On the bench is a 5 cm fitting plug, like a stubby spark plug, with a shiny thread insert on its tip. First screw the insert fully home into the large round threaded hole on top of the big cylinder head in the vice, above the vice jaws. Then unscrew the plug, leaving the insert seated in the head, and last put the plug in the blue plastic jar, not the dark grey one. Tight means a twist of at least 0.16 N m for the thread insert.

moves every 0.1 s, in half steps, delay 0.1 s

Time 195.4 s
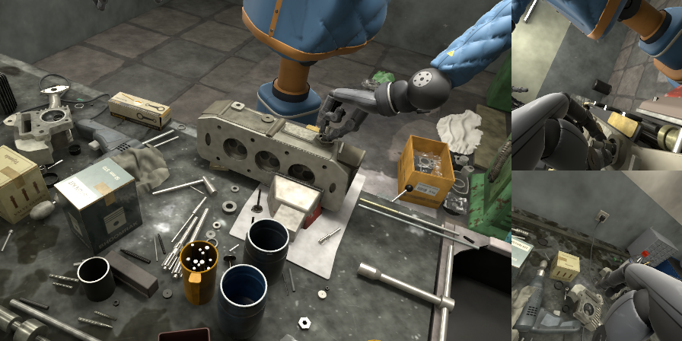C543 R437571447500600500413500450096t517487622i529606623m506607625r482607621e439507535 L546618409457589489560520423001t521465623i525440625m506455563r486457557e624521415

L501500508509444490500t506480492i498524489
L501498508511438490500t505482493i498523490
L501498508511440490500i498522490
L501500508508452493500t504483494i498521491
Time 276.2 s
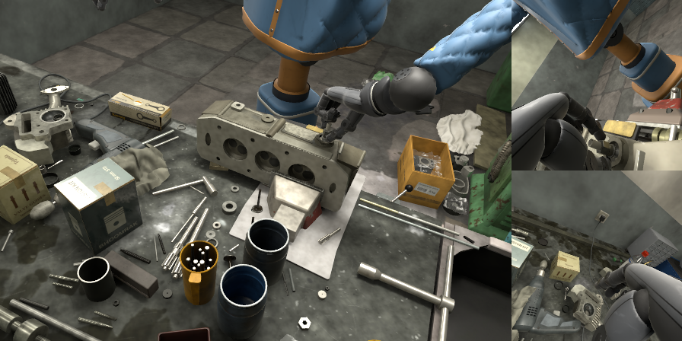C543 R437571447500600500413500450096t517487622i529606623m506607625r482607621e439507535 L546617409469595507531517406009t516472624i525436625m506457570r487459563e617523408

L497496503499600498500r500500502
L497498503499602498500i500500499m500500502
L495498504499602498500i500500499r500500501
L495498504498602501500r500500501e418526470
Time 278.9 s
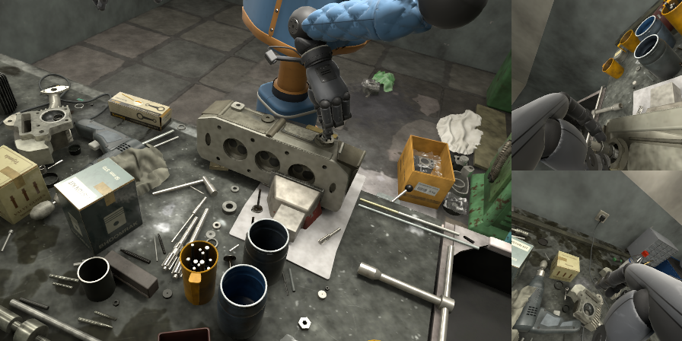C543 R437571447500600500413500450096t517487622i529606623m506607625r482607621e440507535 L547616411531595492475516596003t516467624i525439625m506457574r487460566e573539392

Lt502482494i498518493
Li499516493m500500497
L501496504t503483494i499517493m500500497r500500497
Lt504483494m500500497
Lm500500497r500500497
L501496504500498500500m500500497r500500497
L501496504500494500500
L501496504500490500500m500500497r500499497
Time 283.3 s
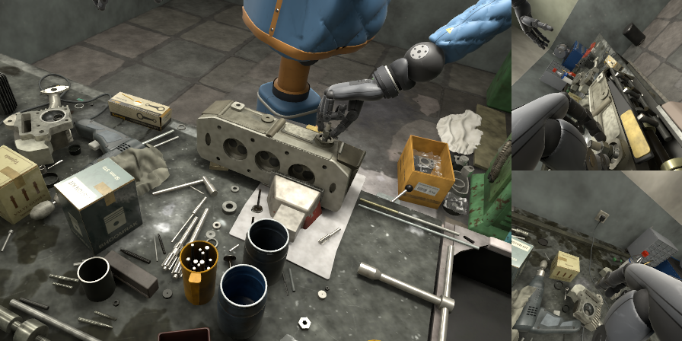C543 R437571447500600500413500450096t517487622i529606623m506607625r482607621e440507535 L547616410476595480593516468005t516468623i525438625m506455564r486457556e631519423

L500498500498562501500t500503500i500498500e468504462
L500498500500588500500t500502500
L500498500501598497500t500503500m500501505r500502504
L498496501500600500500t501502500m500501507r500501505
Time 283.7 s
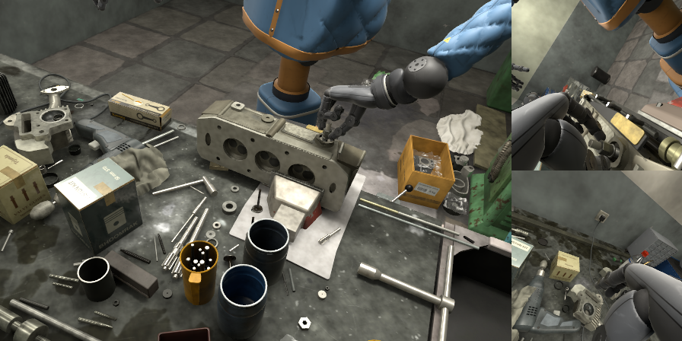C543 R437571447500600500413500450096t517487622i529606623m506607625r482607621e440507535 L546616409469595494565516425008t516470623i525436625m506455564r486457556e625520415

L498496501500602500500m500501507r500501505
L496498501499602498500m500500505r500501505
L497498503499602498500
L497498503500602500500m500500502r500501504
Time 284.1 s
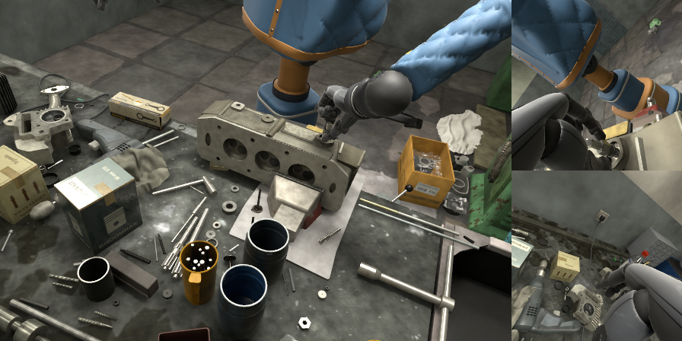C543 R437571447500600500413500450096t517487622i529606623m506607625r482607621e439507535 L546616410473595517493516402009t517472624i525436625m506457572r487459562e609526402

L497498503499600498500i500499500m500500502
L495498504499600498500r500500502e418530470
L496496506500602500500
L496496506498602501500m500500501r500500501
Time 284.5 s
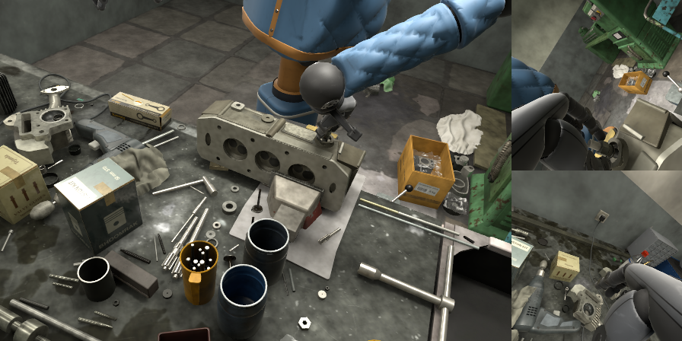C543 R437571447500600500413500450096t517487622i529606623m506607625r482607621e439507535 L546616410493595531426516434010t517472623i525435625m506457574r487460566e592534395

L498498507498602501500e432514487
L499498509499602498500
L498496507499600498500
L500498506500600500500
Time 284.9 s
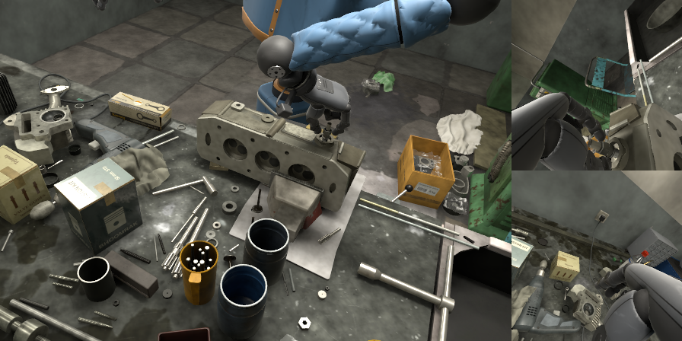C543 R437571447500600500413500450096t517487622i529606623m506607625r482607621e440507535 L546616411518595527402517506010t517472623i525435625m506457575r487460566e578537392

L501498508500600500500e465502497
L503498508498600501500e468496498
L502496506498600501500e485498499
L502496506500594500500
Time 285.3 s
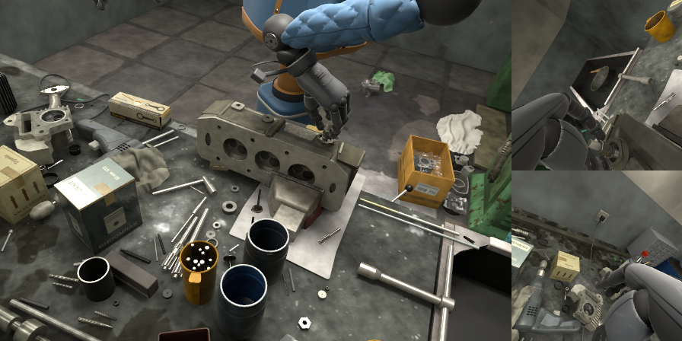C543 R437571447500600500413500450096t517487622i529606623m506607625r482607621e440507535 L547616411531595506435516574010t517472623i525435625m506457575r487460566e571538391

L502498506500570500500
L501498504499540503500
L501498502499518503500
hold
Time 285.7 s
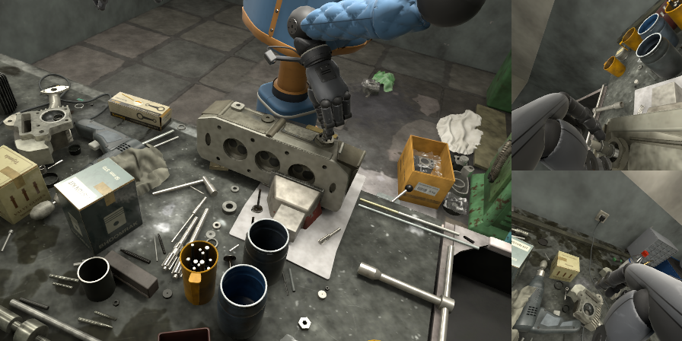C543 R437571447500600500413500450096t517487622i529606623m506607625r482607621e440507535 L547616411530595492474516595010t517472623i525435625m506457575r487460566e572538391

hold
Lt500498500i500502500
Lt500495500i499504500
hold
Lt500496500i499505500
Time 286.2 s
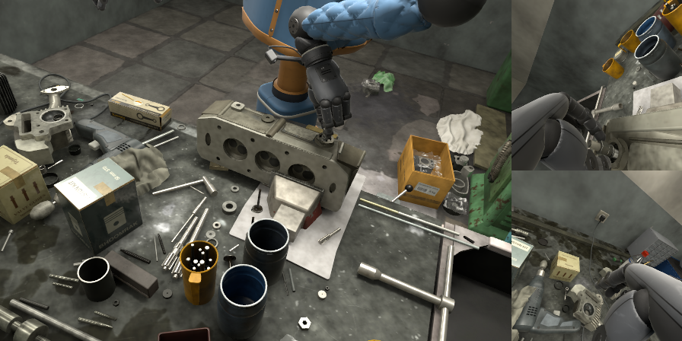C543 R437571447500600500413500450096t517487622i529606623m506607625r482607621e440507535 L547616411530595492475516595006t517469624i525437625m506457575r487460566e573538391

Lt500496500i500500499
Lt501494498i500507498m500500499
Lt502486495i499514494m500500497r500500497
Lt502484494i498518494
Lt501491497i499510497m500500497
Lt502493498i500508498m500500497r500500497
Lm500500497
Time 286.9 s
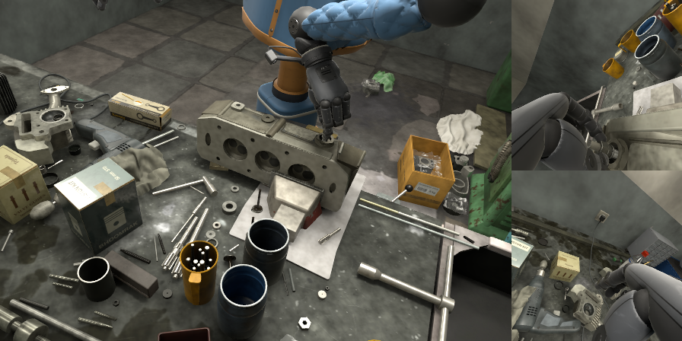C543 R437571447500600500413500450096t517487622i529606623m506607625r482607621e440507535 L547616411530595492475516595002t516466623i525440625m506457571r487460563e573538391

L501496504m500500497r500500497
Lm500500497r500500497
L501496504500496500500
L501496504500490500500m500500497r500499497
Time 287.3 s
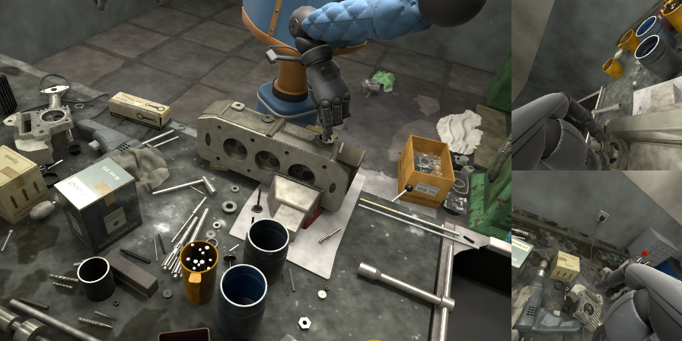C543 R437571447500600500413500450096t517487622i529606623m506607625r482607621e440507535 L547616411530595492475516595002t516466623i525439625m506457567r487460560e573538391

L501496502499480498500
L501496502500466500500t502492498i499509497m500499497
L501496502500450500500r500499499
L501496502500436500500
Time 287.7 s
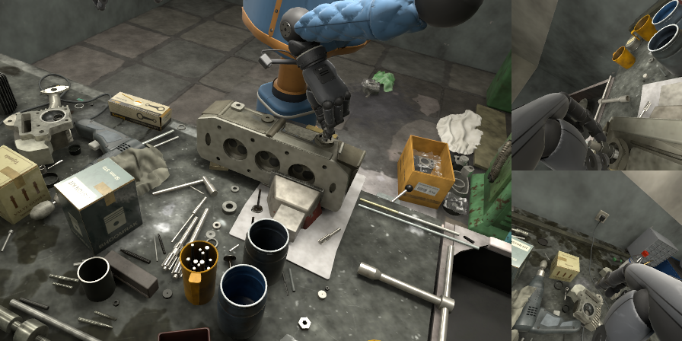C543 R437571447500600500413500450096t517487622i529606623m506607625r482607621e440507535 L547616411531595498456516588003t516467623i525439625m506456564r487459557e572538391

L500496500500420500500m500499499r500499499e494494500
L500496500500408500500
L500496500500404500500t503491498i499509497
L503496501500402500500t504490497i499510496
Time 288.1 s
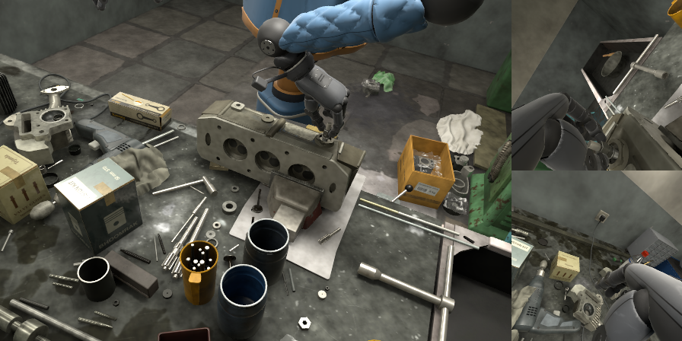C543 R437571447500600500413500450096t517487622i529606623m506607625r482607621e440507535 L546616411526595517412517544003t515467623i525440625m506455563r486458556e572537391

L503496501500402500500t504489497i499511496
L503496501501402502500t504488496i499512495
L503496501501404502500
L503496501502404499500
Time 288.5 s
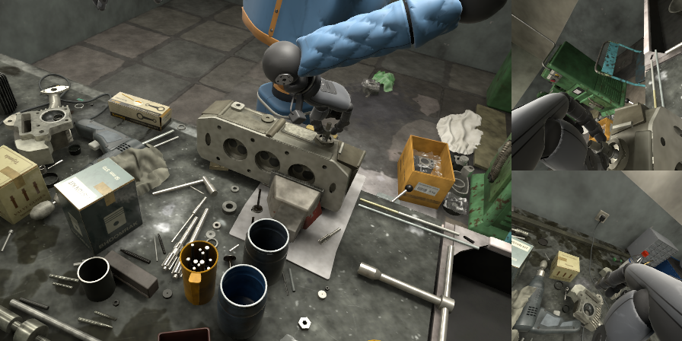C543 R437571447500600500413500450096t517487622i529606623m506607625r482607621e440507535 L546616410507595530406516470003t516466623i525440624m506455563r486457556e580536392

L503496503500402500500
L503496503501402502500
L503496503501404502500
L503496503500404500500
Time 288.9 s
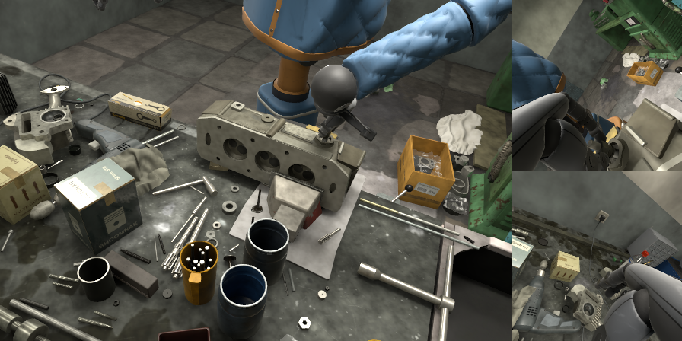C543 R437571447500600500413500450096t517487622i529606623m506607625r482607621e439507535 L546616410484595527452517414003t516466623i525440624m506455563r486457556e595532396

L503496503500404500500
L502496506499402503500t504487496i499513495e581472547
L502496506499402503500
L502496506499404503500t504485495i499515494e572474558
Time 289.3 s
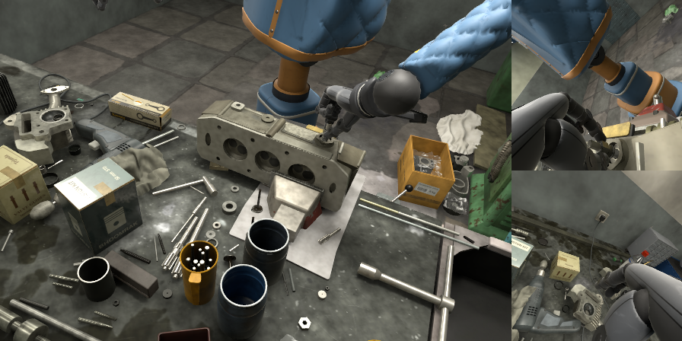C543 R437571447500600500413500450096t517487622i529606623m506607625r482607621e439507535 L546616410470595508525516404003t516466623i525440624m506455563r486457556e612525404

L504498505500404500500t503487496i499513496
L502496506500406500500t503485495i499515495
L504498505500430500500t503483494i499517493
L503498503498460501500t503482493i498518492
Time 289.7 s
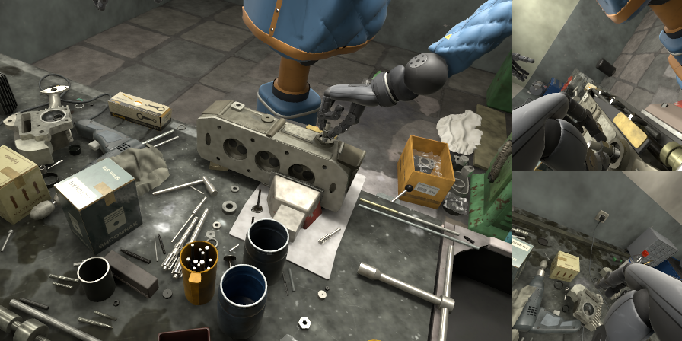C543 R437571447500600500413500450096t517487622i529606623m506607625r482607621e439507535 L546616410472595487581516444002t517466623i525440624m506455563r486457556e626519417

L501498502498482501500t503481493i498519492
Lt504484495i499516494
L501496502t503490498i499510497
Lt503492498i499508497
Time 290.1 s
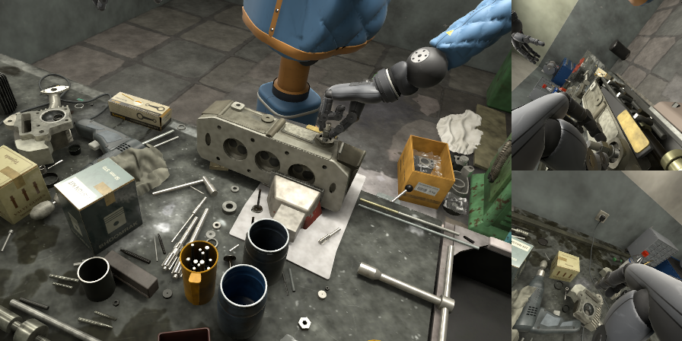C543 R437571447500600500413500450096t517487622i529606623m506607625r482607621e440507535 L547616409474595483588516455002t516466623i525440624m506455563r486457556e629519421

hold
Li499509497
hold
L499496504
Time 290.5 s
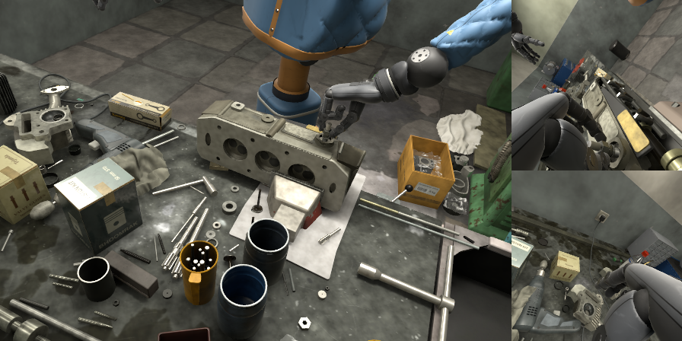C543 R437571447500600500413500450096t517487622i529606623m506607625r482607621e440507535 L547616409474595483588516455003t517466623i525439625m506455563r486457556e629519421

hold
hold
hold
hold
L499494503
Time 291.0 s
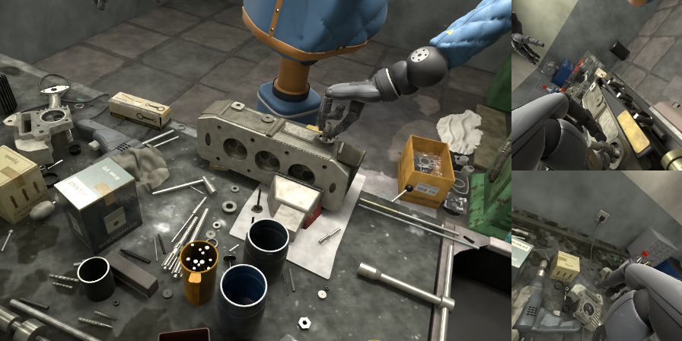C543 R437571447500600500413500450096t517487622i529606623m506607625r482607621e440507535 L546616409474595483588516455003t517466623i525439625m506455563r486457556e629519421

L499492503
L501492504
hold
hold
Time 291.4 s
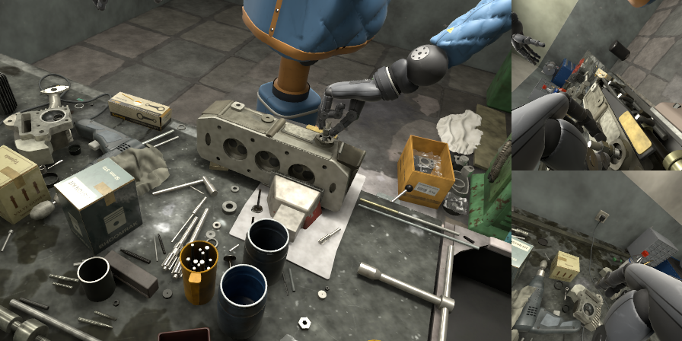C543 R437571447500600500413500450096t517487622i529606623m506607625r482607621e440507535 L546615410474595483588516455003t517466623i525439625m506455563r486457556e629518421

L501496502
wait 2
L501490504
L501484504
L501478504
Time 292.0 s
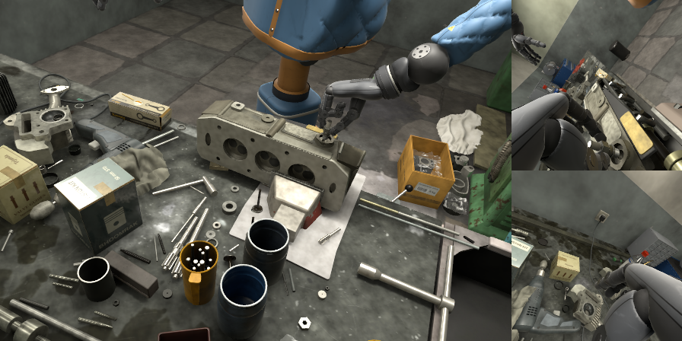C543 R437571447500600500413500450096t517487622i529606623m506607625r482607621e440507535 L546614409474595483588516455003t517466623i525439625m506455563r486457556e629517421

L499472504t500492497
L501472504
L501476502e508492512
L501482502t502489497i499511496e505498509
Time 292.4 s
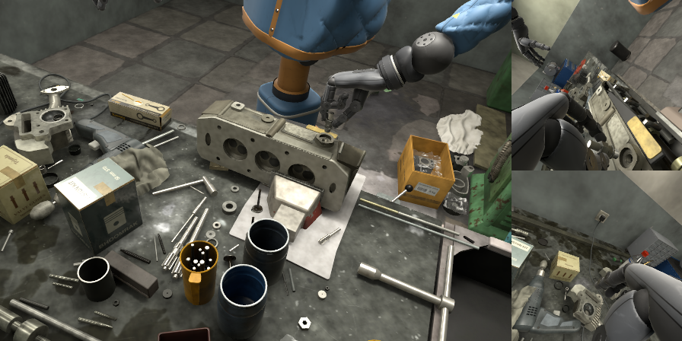C543 R437571447500600500413500450096t517487622i529606623m506607625r482607621e440507535 L546609410474595483588516455003t516466623i525440625m506455563r486457556e630513423

L501488502t503487497i499512496e501496502
L501492504t503485496i499514495e497498499
Lt504484495i499516494e500500500
Lt504482493i499519492
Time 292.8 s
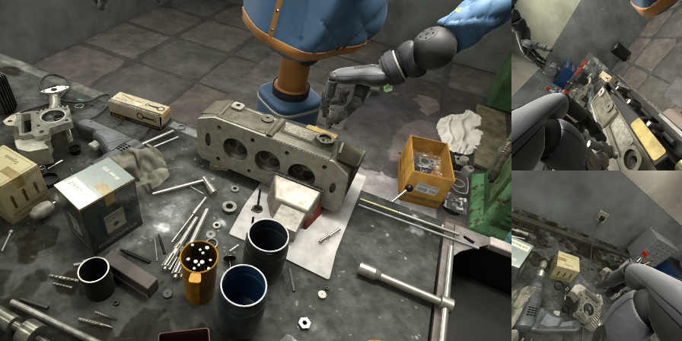C543 R437571447500600500413500450096t517487622i529606623m506607625r482607621e440507535 L546607410474595483588516455002t516466623i525440625m506455563r486457556e631513424

Lt504481493i499520492
L499498503
L496496495
L492494484
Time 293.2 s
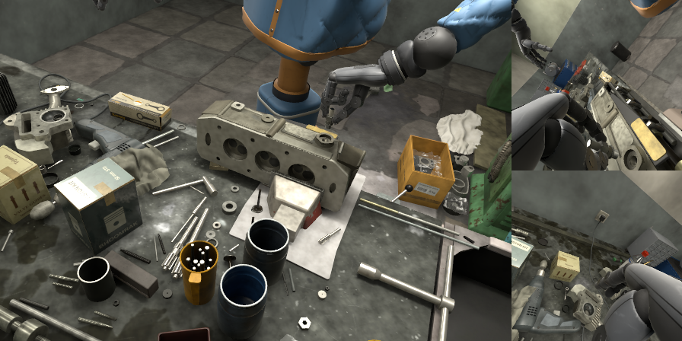C543 R437571447500600500413500450096t517487622i529606623m506607625r482607621e440507535 L546607409474595483588516455001t515465623i525440625m506455563r486457556e631513424

L485492469
L479492456
L472490442
L466490429t504488496i499514495
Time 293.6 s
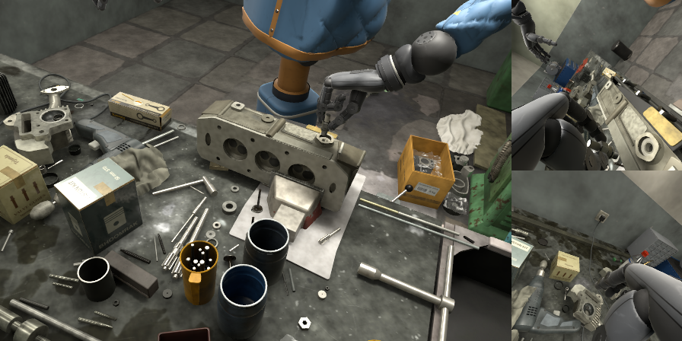C543 R437571447500600500413500450096t517487622i529606623m506607625r482607621e440507535 L542606401474595483588516455001t515465623i525440625m506455563r486457556e628514420

L461490420498492501500t504493498i499509497
L457492415498484501500t504492498
L456494412500478500500t504489497i499512496
L456496412500472500500t502491497i499510496
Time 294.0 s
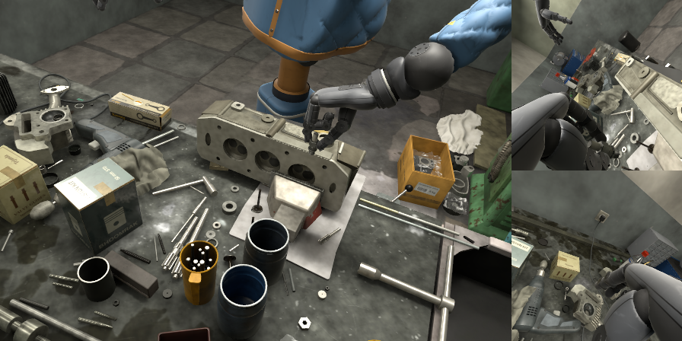C543 R437571447500600500413500450096t517487622i529606623m506607625r482607621e439507535 L533605382475595481591516462003t517467623i525440625m506455563r486457556e620517411

L456498413498468501500t502488497i499512496
L456502413498466501500t502486496i499514495
L456504413498468501500t503484495i499515494
L456506413498468501500t503482494i498517493
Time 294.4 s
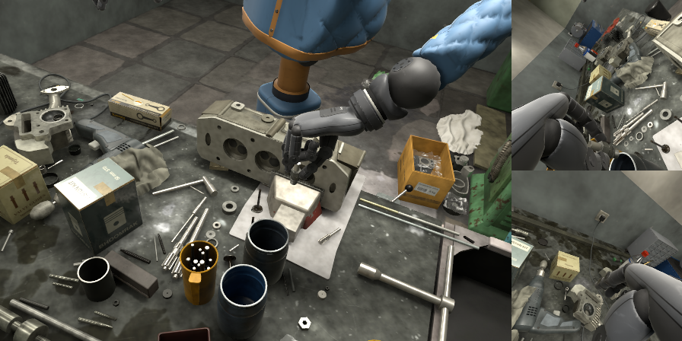C543 R437571447500600500413500450096t517487622i529606623m506607625r482607621e439507535 L523606361480595476597516485002t516466623i525440625m506455563r486457556e610522403

L456508412498468501500t504481493i499519492
L456510413498468501500
L459514417497468499500
L461512420497470499500e434540480
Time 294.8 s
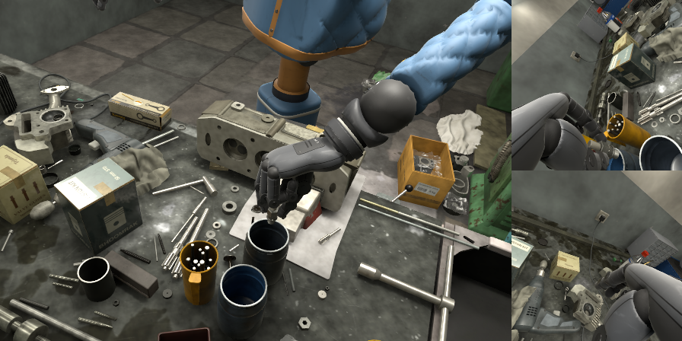C543 R437571447500600500413500450096t517487622i529606623m506607625r482607621e439507535 L513609341486595473598516509002t516465623i525440625m506455563r486457556e599531397

L466510431498474501500e432532481
L473506446496480501500
L482506464497486499500
L490502478497492499500
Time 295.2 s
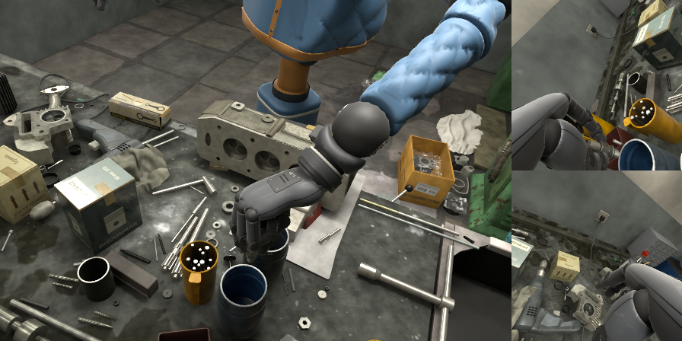C543 R437571447500600500413500450096t517487622i529606623m506607625r482607621e439507535 L506612326492595470595517526002t516465623i525440625m506455563r486457556e586538394

L497498491t504484494i499516493
Lt503491497i499510496
Lt503493498i499508497
hold
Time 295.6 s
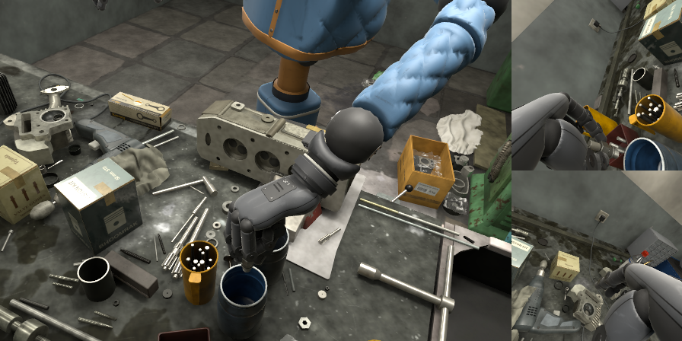C543 R437571447500600500413500450096t517487622i529606623m506607625r482607621e439507535 L505613324493595469595516528002t516466623i525440624m506455563r486457556e582540393

L499494504
hold
L500502506
L500514506
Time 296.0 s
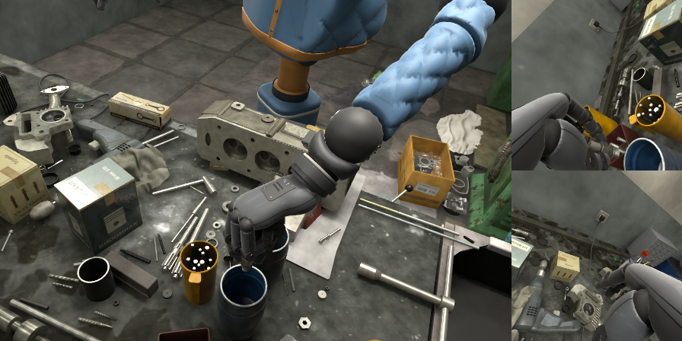C543 R437571447500600500413500450096t517487622i529606623m506607625r482607621e439507535 L505613324493595469595516528003t517467623i525440625m506455563r486457556e582540393

L499530504
L497546505
L498554507
L500550506
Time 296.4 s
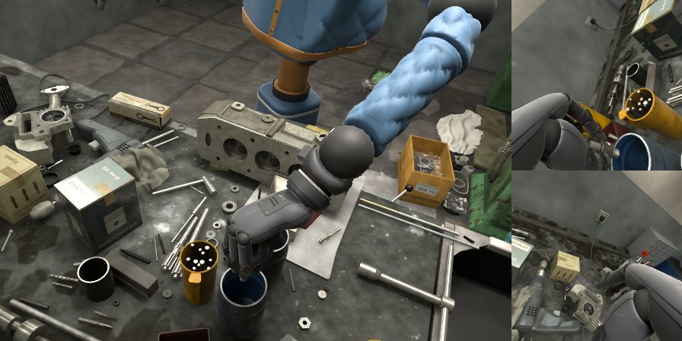C543 R437571447500600500413500450096t517487622i529606623m506607625r482607621e439507535 L504622324493595469595516528003t517467623i525440625m506455563r486457556e579544393

L501542504
L501534504
L501524504
L501516504
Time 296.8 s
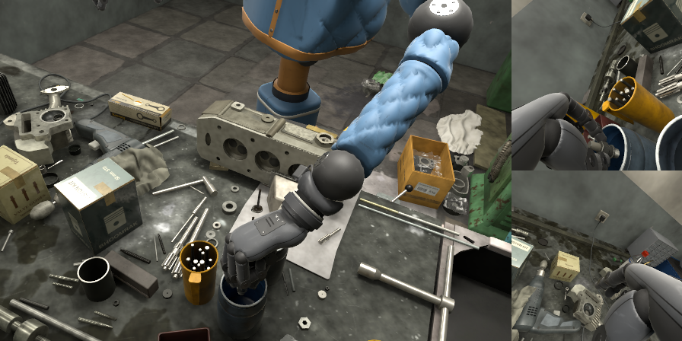C543 R437571447500600500413500450096t517487622i529606623m506607625r482607621e439507535 L504632324493595469595516528003t517467623i525440625m506455563r486457556e575552395

L501506504
hold
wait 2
L499496504
Lt501493498i499506498
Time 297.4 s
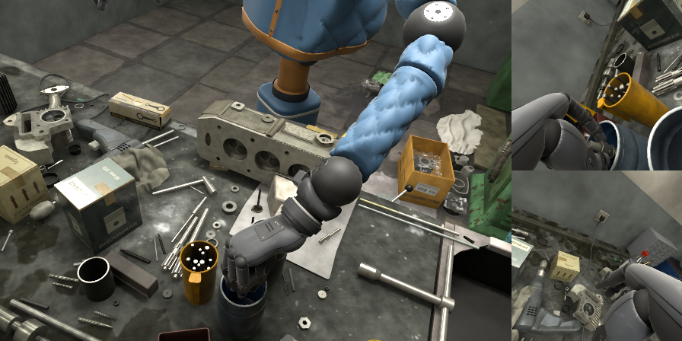C543 R437571447500600500413500450096t517487622i529606623m506607625r482607621e439507535 L504634324493595469595516528003t517467623i525440625m506455563r486457556e574554396

Lt500498499i500502499
Lt500501500i500499500
Lt500502500i500499500
Lt500502500i500498500
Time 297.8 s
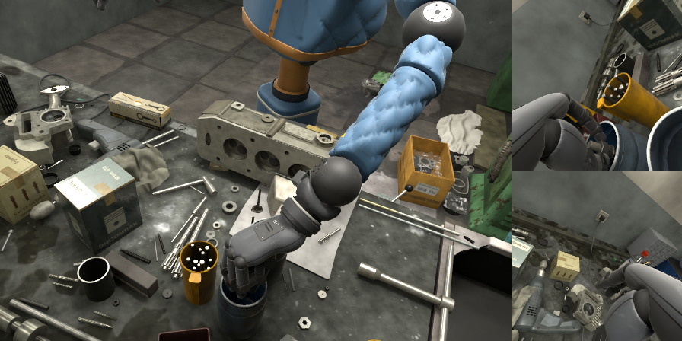C543 R437571447500600500413500450096t517487622i529606623m506607625r482607621e439507535 L504634324493595469595516528004t517468623i525439625m506455563r486457556e574554396

Lt500502500i500498500
Lt500503500m500501504r500501503
Lt500503500i500498500m500500506r500501505
Lm500500506r500500506
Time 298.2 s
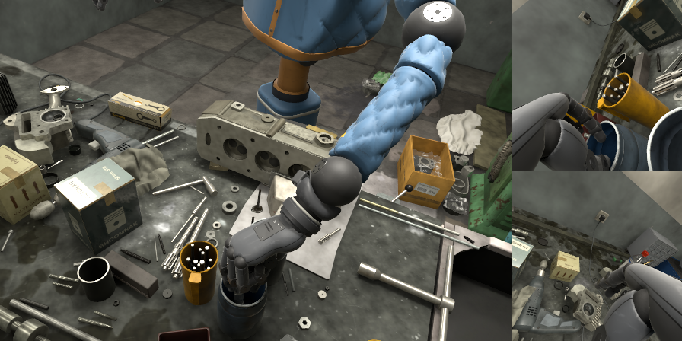C543 R437571447500600500413500450096t517487622i529606623m506607625r482607621e439507535 L504634324493595469595516528008t517470623i525437625m506455564r486458557e574554396

Lm500500506r500501506
Lm500501505
Lr500501503
hold
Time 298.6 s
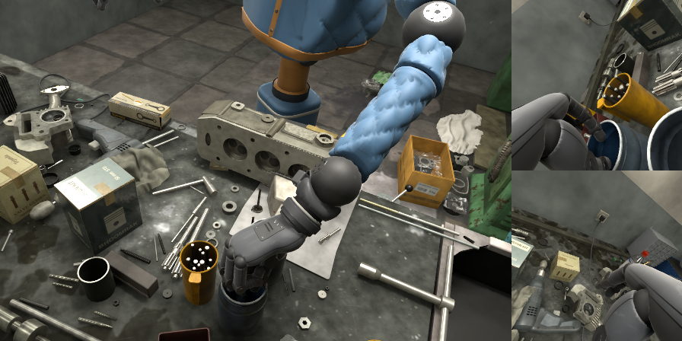C543 R437571447500600500413500450096t517487622i529606623m506607625r482607621e439507535 L504634324493595469595516528010t517472623i525436625m506456572r487459564e574554396

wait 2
L501494504t501501501
hold
L501494504
L501494504
hold
Lt499500499
L501488504
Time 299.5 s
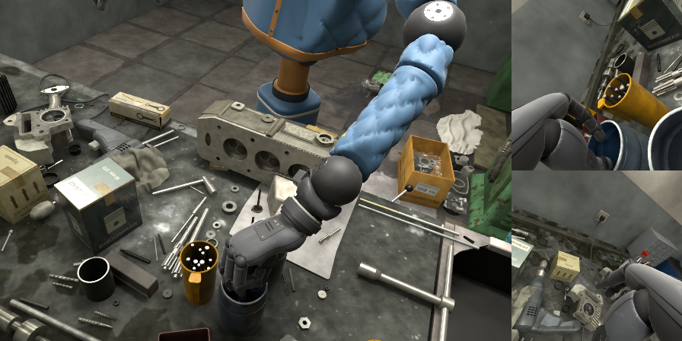C543 R437571447500600500413500450096t517487622i529606623m506607625r482607621e439507535 L504634324493595469595516528010t517473624i525436625m506456573r487459565e574554396

L501478504
L499460504m500500501r500500501
L499442504
L501424502508500497500m500500501
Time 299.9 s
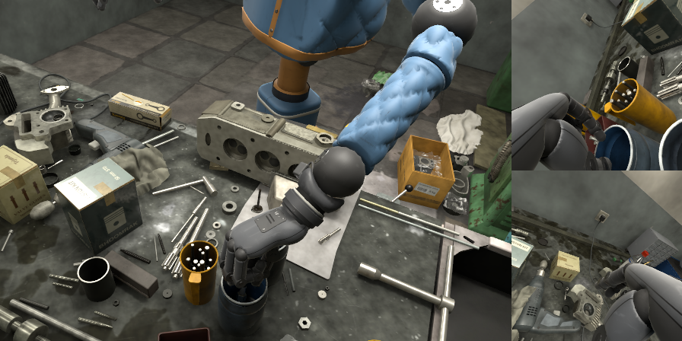C543 R437571447500600500413500450096t517487622i529606623m506607625r482607621e439507535 L504628324493595469595516528010t517472623i525436625m506456574r487459566e576550395

L501412502520502496500m500500501
L500408500527502493500
L500412500527502493500
L500422500525502494500
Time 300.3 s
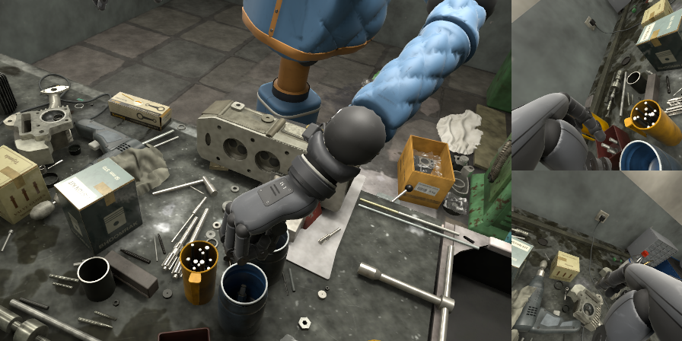C543 R437571447500600500413500450096t517487622i529606623m506607625r482607621e439507535 L504610324496599484595508529010t517473623i525435625m506456575r487459566e578540392

L500436500521502495500
L499452503515502495500
L499466504509500497500
L501478504
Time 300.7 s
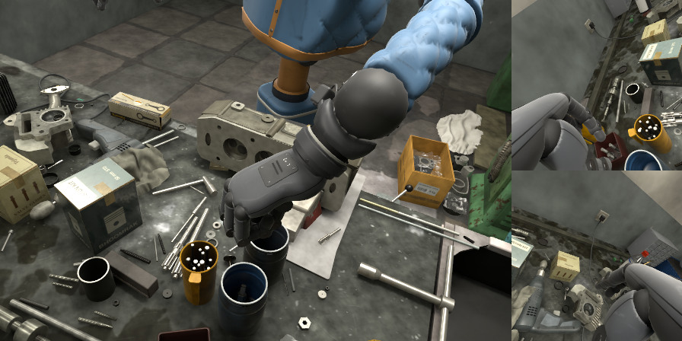C543 R437571447500600500413500450096t517487622i529606623m506607625r482607621e439507535 L504598324500600498596500528010t517473623i525435625m506456575r487459566e572536391

hold
L502494506500500500500
hold
L501496504
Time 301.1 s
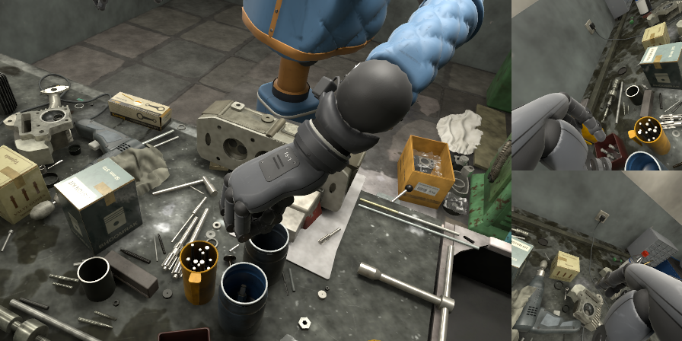C543 R437571447500600500413500450096t517487622i529606623m506607625r482607621e439507535 L504596324500600500596500529010t517473623i525435625m506456575r487459566e571536391

hold
hold
hold
hold
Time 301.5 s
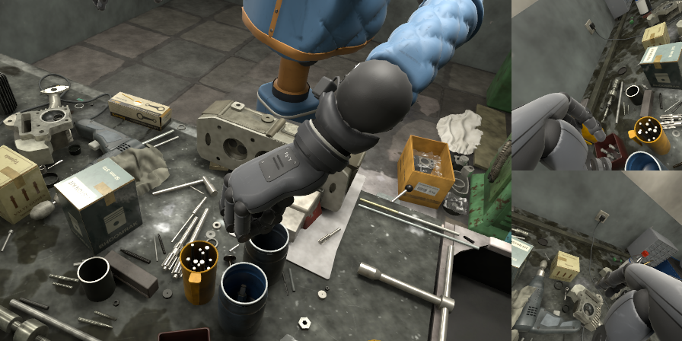C543 R437571447500600500413500450096t517487622i529606623m506607625r482607621e439507535 L504596324500600500596500529010t517473623i525435625m506456575r487459566e571536391

hold
hold
hold
hold
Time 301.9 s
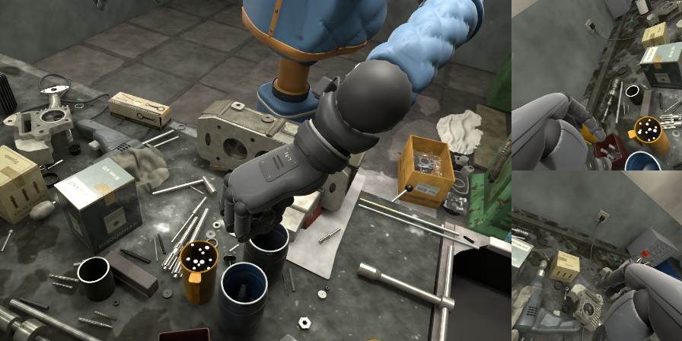C543 R437571447500600500413500450096t517487622i529606623m506607625r482607621e439507535 L504596324500600500596500529010t517473623i525435625m506456575r487459566e571536391

done
